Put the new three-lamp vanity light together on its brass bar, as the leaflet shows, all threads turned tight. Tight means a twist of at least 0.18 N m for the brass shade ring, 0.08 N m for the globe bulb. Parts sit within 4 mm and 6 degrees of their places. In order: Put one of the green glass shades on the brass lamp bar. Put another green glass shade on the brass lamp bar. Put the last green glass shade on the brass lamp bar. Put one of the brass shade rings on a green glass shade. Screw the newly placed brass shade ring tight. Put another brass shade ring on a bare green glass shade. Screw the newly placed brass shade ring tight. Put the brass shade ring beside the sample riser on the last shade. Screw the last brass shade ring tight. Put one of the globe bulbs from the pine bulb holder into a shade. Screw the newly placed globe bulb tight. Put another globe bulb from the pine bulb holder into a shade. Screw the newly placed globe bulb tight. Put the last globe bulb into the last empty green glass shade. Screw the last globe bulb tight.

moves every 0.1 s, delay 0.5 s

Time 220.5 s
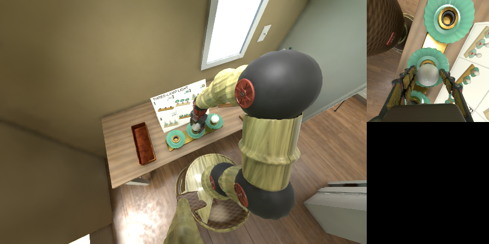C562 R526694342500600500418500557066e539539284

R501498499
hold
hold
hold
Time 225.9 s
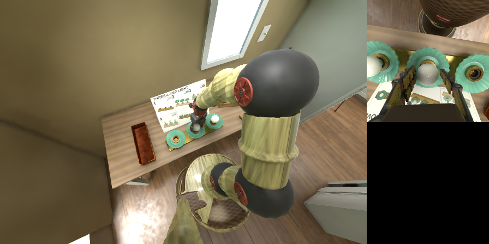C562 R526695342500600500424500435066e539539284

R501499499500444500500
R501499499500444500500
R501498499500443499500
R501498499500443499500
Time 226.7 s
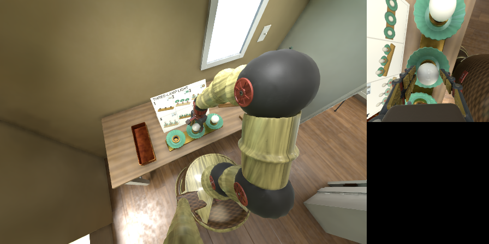C562 R526695341500600500571500430066e539539284

R501499499500443500500
R501499499500444500500
R501499499500444499500
R501498499501443499500
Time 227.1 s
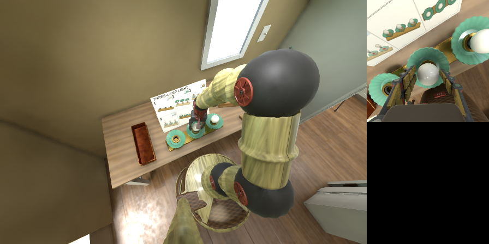C562 R526695342500600500600500505066e539539284

R501498499501443500500
R501498499500444500500
R501499500500444499500
R501499500500444499500
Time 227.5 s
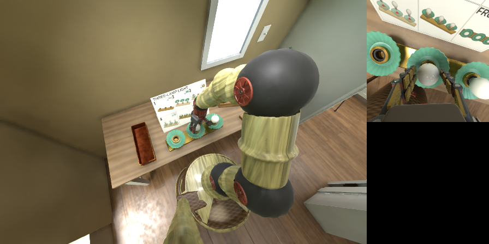C562 R526695342500600500564500577066e539539285

R501499499500444500500
R501498499500443500500
R501498499500443499500
R501499499501444499500
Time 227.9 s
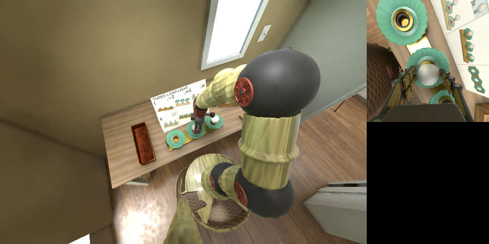C562 R526695342500600500486500599066e539539284

R501499499500449500500
R501499499500469500500
R501498500500489500500
hold
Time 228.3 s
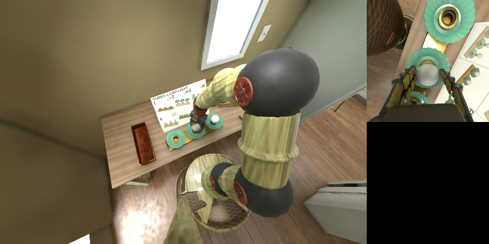C562 R526695342500600500417500556066e539539284

R501499499500500500487
hold
hold
hold
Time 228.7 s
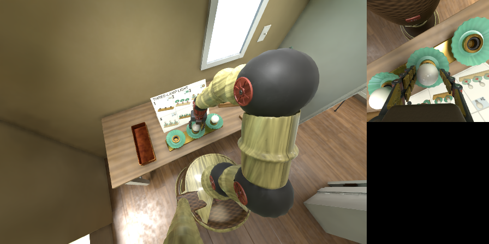C562 R526695342500600500400500502066e539539285

hold
R501498499
R501498499500506501500
R501498499500525501496
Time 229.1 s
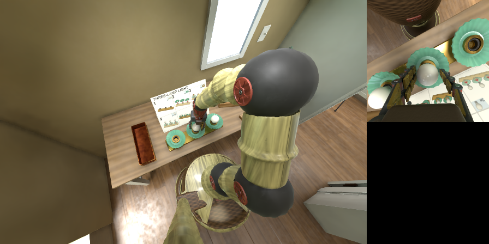C562 R526695342501600500400501501065e539539285

R501499499500545501500
R501499499500555501500
R501499499500557501500
R501499499500556501500
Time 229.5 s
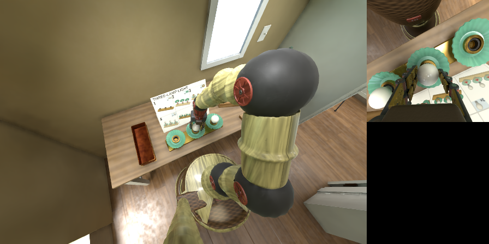C562 R526695342500600500400500502056e539539285

R501499499501556501500
R501499499501557501500
R501499499501557501500
R501499499501556501500
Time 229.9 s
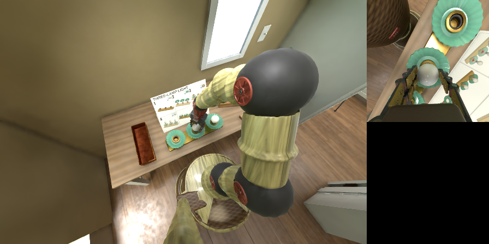C562 R526695342501600500422501562056e539539285

R501499499501556501500
R501499499501556501500
R501499499501557501500
R501499499500557501500
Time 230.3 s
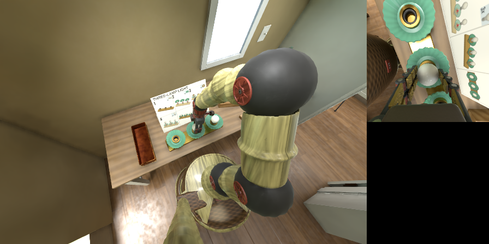C562 R526695341501600500493501600056e539539285

R501499499500556501500
R501499499500556501500
R501499499500557501500
R501499499500557501500
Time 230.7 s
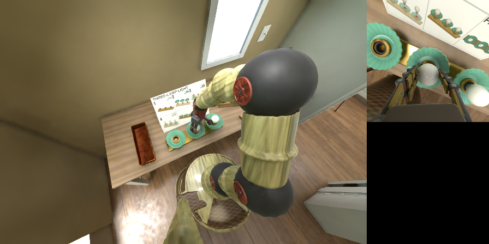C562 R526695342500600500568500573056e539539285

R500499499500556501500
R500499499500556502500
R500499499501557502500
R500499499501557502500
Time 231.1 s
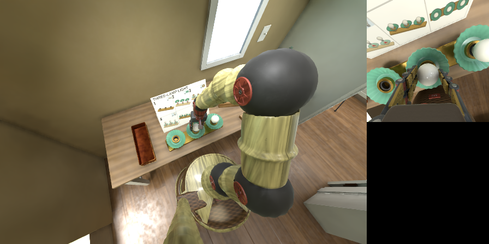C562 R526695342501600500600499499056e539539285

R500499499501556501500
R500498499501556501500
R500498499501557501500
R500498499501557501500
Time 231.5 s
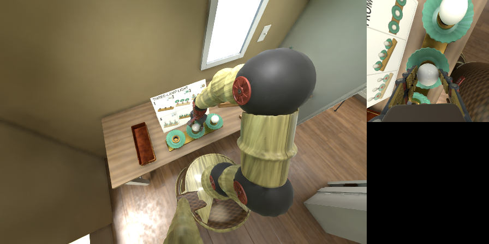C562 R526695342501600499567499426056e539539285

R500498499501557501500
R500498499501557501500
R500498499501551500500
R500498499501531500500
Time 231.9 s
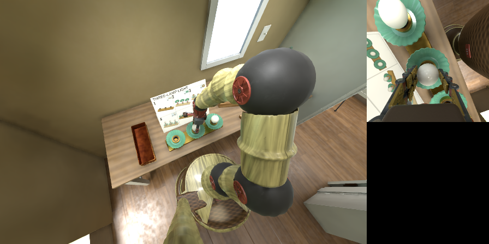C562 R526696341501600499491499400056e539539285

hold
R501498499500502500500
R501498499500500500500
hold
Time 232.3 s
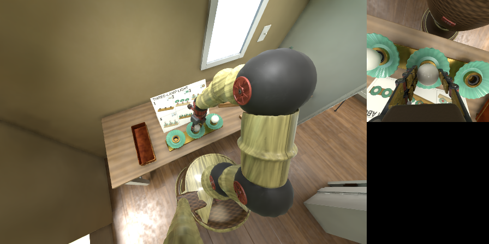C562 R526696341500600500420500440056e539539285

R500498499500500500510
hold
hold
hold
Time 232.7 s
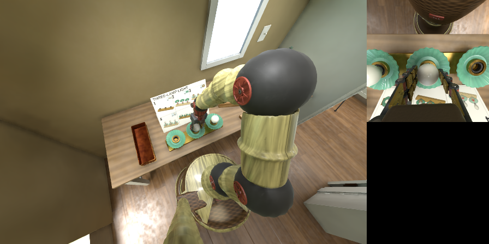C562 R526696341500600500411500455056e539539285

hold
hold
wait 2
R502499500500494500500
R502499500500475500500
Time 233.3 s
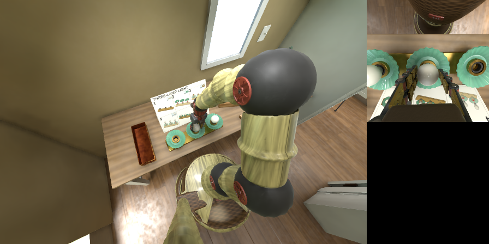C562 R526696341500600500411500455056e539539285

R501499500500457500500
R501498499500448500500
R501498499501446500500
R501498499501446500500
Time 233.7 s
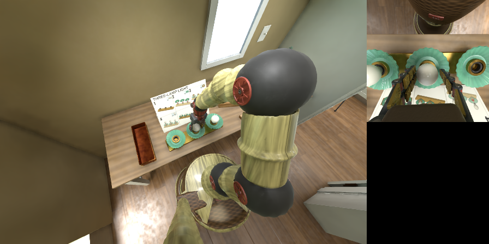C562 R526696341500600500411500455066e539539285

R501499499500446499500
R501499499500446499500
R501499500500446499500
R502498499500446500500
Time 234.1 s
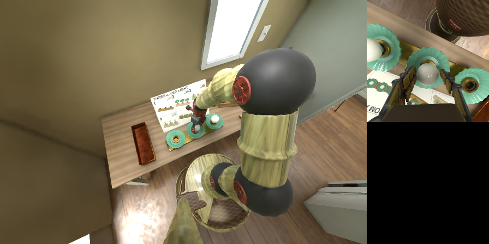C562 R526696342500600500446500416066e539539285

R501498499500446500500
R501499499500446499500
R501499499500446499500
R501499499500446499500
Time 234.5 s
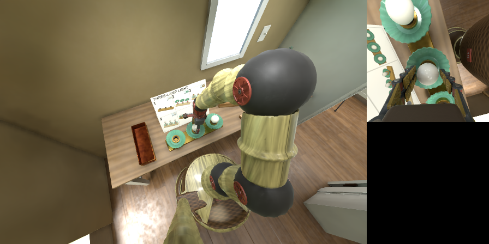C562 R526696342500600500522500402066e539539285

R501498500500446500500
R501498500500446500500
R502499499500447500500
R502499499500447499500
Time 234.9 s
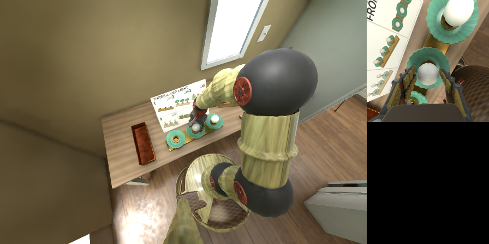C562 R526696342500600500585500447066e539539285

R501499499500446499500
R500498500501446500500
R501498500501446500500
R502498499500446499500
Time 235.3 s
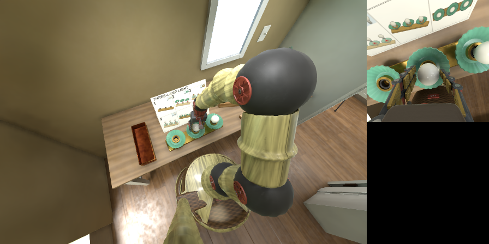C562 R526695342500600500597500523066e539539285

R501499499500446499500
R501499499500446500500
R501499499500451500500
R501499499500470500500
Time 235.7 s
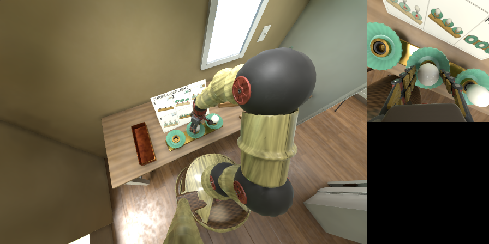C562 R526696342500600500552500585066e539539285

hold
hold
R501498499501500500487
hold
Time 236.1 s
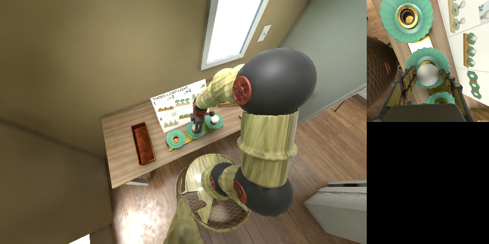C562 R526696342500600500476500597066e539539285

hold
hold
hold
hold
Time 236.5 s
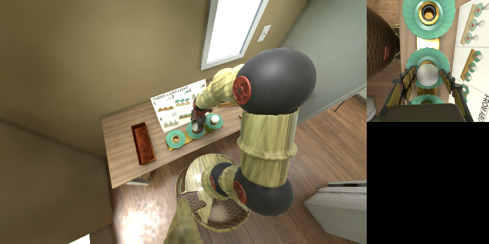C562 R526696342500600500451500587066e539539285

hold
hold
R501499500500505500496
R501499500500524500500
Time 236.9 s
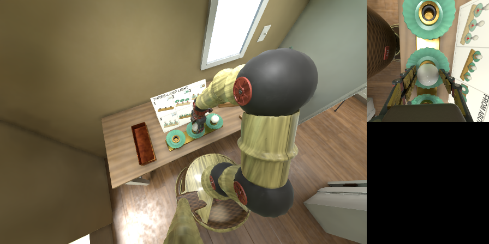C562 R526696342500600501451500587062e539539285

R501499500500543501500
R501499499500552501500
R501499499500553501500
R501499499500553501500
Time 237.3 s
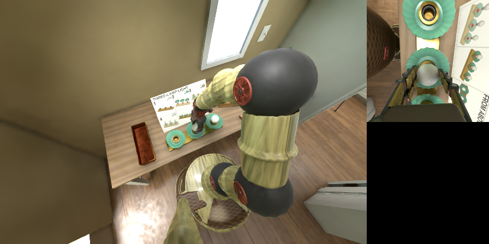C562 R526696342500600501451500587056e539539285

R501499499500554501500
R501499499500554501500
R501499499500553501500
R501499499500553501500
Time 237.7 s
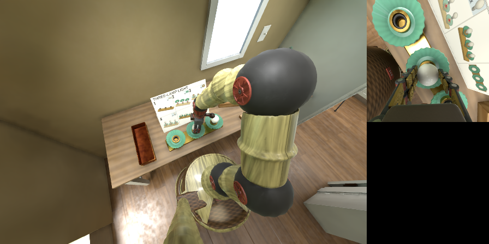C562 R526696342500600501511499599056e539539285

R501499499500554502500
R501499498500554502500
R501499498500553502500
R500499498500553502500
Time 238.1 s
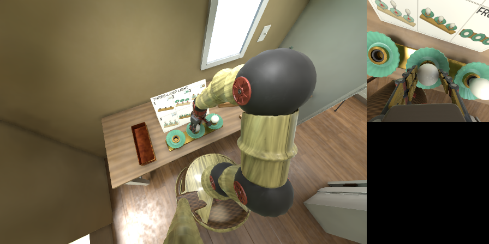C562 R526696342501600501578499563056e539539285

R500499498500554502500
R500499499500554502500
R500499499501554502500
R500499499501554502500
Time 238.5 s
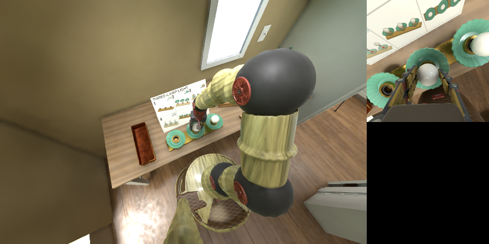C562 R526696342501600501599499490056e539539285

R500499499501553502500
R500499499501553502500
R500499499501552501500
R500499499501546501500
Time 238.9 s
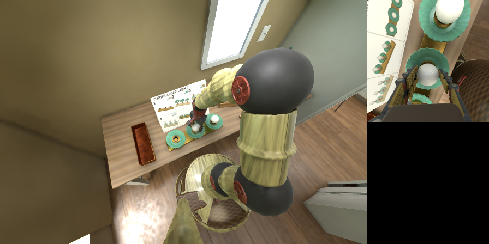C562 R526696342501600499563499422056e538540286

R500499499501538500500
R500499500501529500500
R500499500501522500500
R500499500501515500500
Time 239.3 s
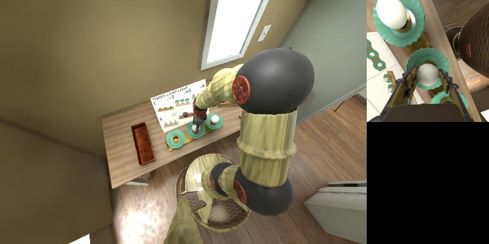C562 R526696341500600499490499400056e539540286

R500499500501510500500
R500499500501506500500
hold
hold
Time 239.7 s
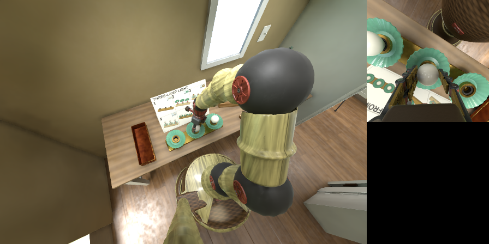C562 R526696341500600499443500418056e539540286

R500499500501500500510
hold
hold
hold
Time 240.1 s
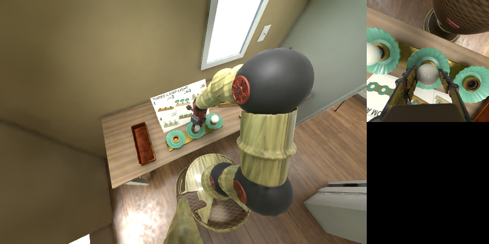C562 R526696342500600499433500426056e539540286

hold
R501498499
R501494499
R501482499
R504470500500499500500
R516464504500493500500
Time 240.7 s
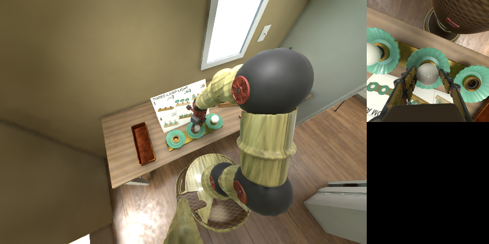C562 R526696342500600500433500426064e539540286

R529468508500487500505
R541477513499484500500
R548487516499482500500
R551494517500481499500
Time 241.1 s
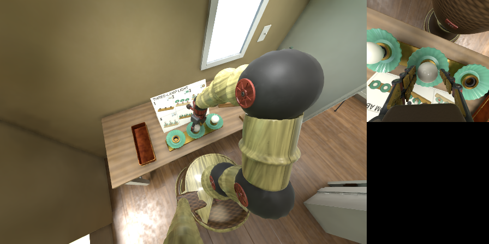C562 R526692341501600500433501426066e539538283

R551496517500481498500
R551497515500481498500
R552499515500481499500
R552500515500481499500
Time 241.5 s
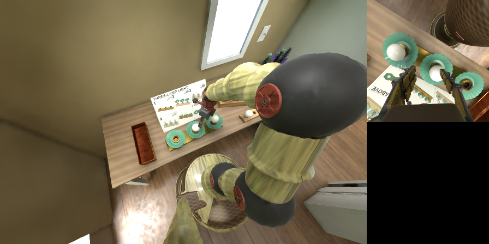C562 R538680346499600500448500415068e544534275

R552501516500481498500
R551502516501481498500
R551503516501481498500
R551503516500481499500
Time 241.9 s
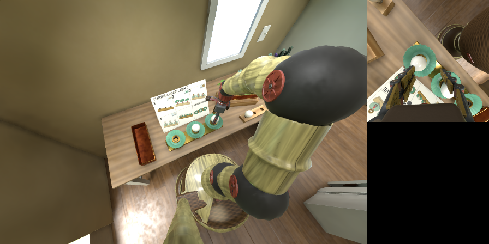C562 R559679353499600500473500404071e548535279

R550504516500481499500
R550506516500481498500
R550506515500482498500
R549507515501482498500
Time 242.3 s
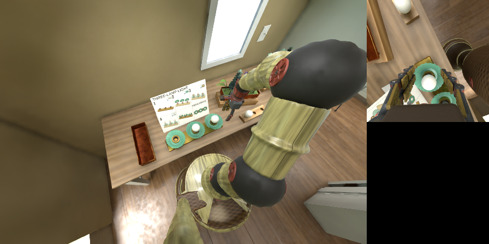C562 R579680359499600500500500400071e555537287

R549508515501481499500
R548510514500481499500
R546512514500482499500
R540514513501484498500
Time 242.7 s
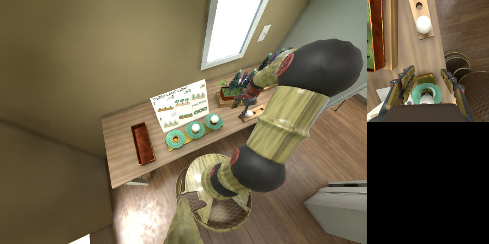C562 R600682366499600500528500404071e565542296

R532515510501486498500
R521516506500491499500
R512516503500495499500
R505510501
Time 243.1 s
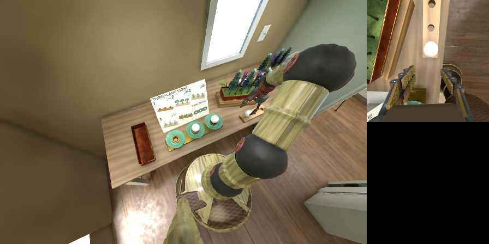C562 R620686373499600500552500415071e576549304

R501502499
hold
hold
hold
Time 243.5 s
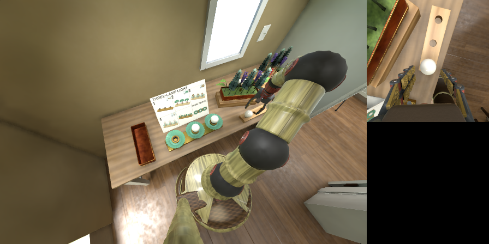C562 R632693377499600499566500425071e585556311

hold
hold
R498498498
hold
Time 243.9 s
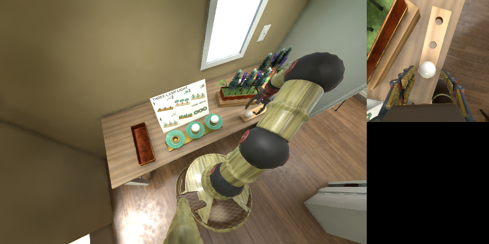C562 R633695377500600500567500426071e586558312

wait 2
R498508498
R497517498
R496522498
R498519499
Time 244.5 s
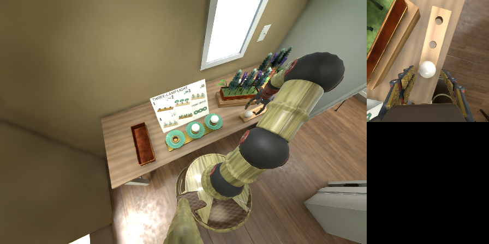C562 R633695377500600500567500426071e586558312

R498516498
R499511498
R499506498
R499501499
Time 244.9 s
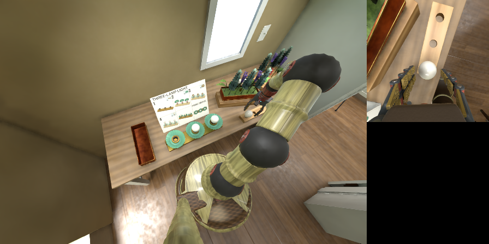C562 R632700377500600500567500426071e587560313

hold
R499497499501500500482
hold
R500498499500500500500
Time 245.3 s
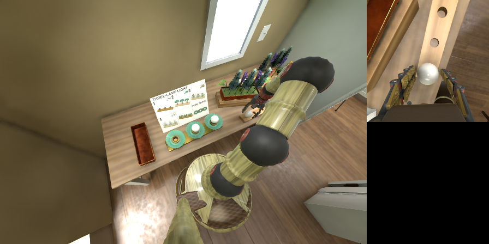C562 R632707376500600500567500426071e588563316

hold
hold
R499498499
hold
